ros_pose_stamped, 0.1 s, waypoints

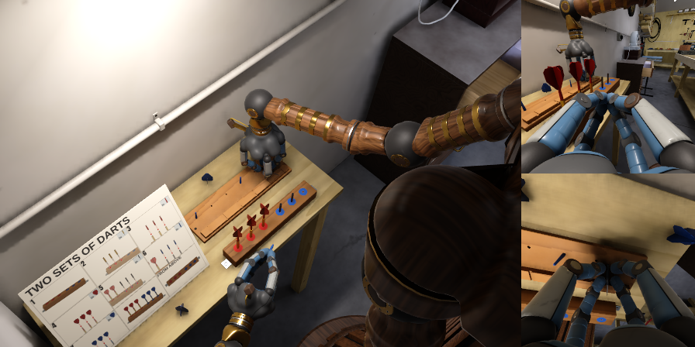R 668 -116 36, -10 -2 -99, -52 -85 7, 20, tips 0 -20 179, 20 0 179, 0 20 179, -20 0 179. L 427 112 94, 42 -91 0, -64 -30 71, 0, tips 0 8 179, 10 -1 180, 0 -11 179, -9 0 178. Base. Camera 46 575 1431, 37 -40 -84, -70 -71 3
right_pose: {position: {x: 0.6684, y: -0.1162, z: 0.0360}, orientation: {x: 0.961, y: -0.270, z: -0.044, w: 0.025}}
right_gripper: {position: 0.0204}
right_thumb: {thumb_x: 0.0000, thumb_y: -0.0200, thumb_z: 0.1787}
right_index: {index_x: 0.0198, index_y: 0.0000, index_z: 0.1790}
right_middle: {middle_x: 0.0000, middle_y: 0.0201, middle_z: 0.1791}
right_ring: {ring_x: -0.0203, ring_y: -0.0001, ring_z: 0.1792}
left_pose: {position: {x: 0.4273, y: 0.1124, z: 0.0939}, orientation: {x: 0.697, y: -0.121, z: 0.406, w: 0.579}}
left_gripper: {position: 0.0000}
left_thumb: {thumb_x: 0.0000, thumb_y: 0.0077, thumb_z: 0.1790}
left_index: {index_x: 0.0098, index_y: -0.0012, index_z: 0.1796}
left_middle: {middle_x: -0.0001, middle_y: -0.0111, middle_z: 0.1790}
left_ring: {ring_x: -0.0091, ring_y: -0.0005, ring_z: 0.1780}
base: {forward: 0.0000, left: 0.0000, turn_left: 0.000}

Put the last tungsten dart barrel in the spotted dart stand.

right_pose: {position: {x: 0.6687, y: -0.1157, z: 0.0366}, orientation: {x: 0.961, y: -0.270, z: -0.044, w: 0.025}}
right_gripper: {position: 0.0098}
right_thumb: {thumb_x: 0.0000, thumb_y: -0.0147, thumb_z: 0.1787}
right_index: {index_x: 0.0146, index_y: 0.0000, index_z: 0.1790}
right_middle: {middle_x: 0.0000, middle_y: 0.0141, middle_z: 0.1791}
right_ring: {ring_x: -0.0143, ring_y: -0.0001, ring_z: 0.1792}
left_pose: {position: {x: 0.4275, y: 0.1124, z: 0.0938}, orientation: {x: 0.697, y: -0.121, z: 0.406, w: 0.579}}
left_thumb: {thumb_x: -0.0010, thumb_y: 0.0022, thumb_z: 0.1756}
left_index: {index_x: 0.0000, index_y: -0.0036, index_z: 0.1743}
left_middle: {middle_x: -0.0003, middle_y: 0.0029, middle_z: 0.1710}
left_ring: {ring_x: 0.0017, ring_y: -0.0015, ring_z: 0.1714}
base: {forward: 0.0003, left: -0.0002, turn_left: 0.000}
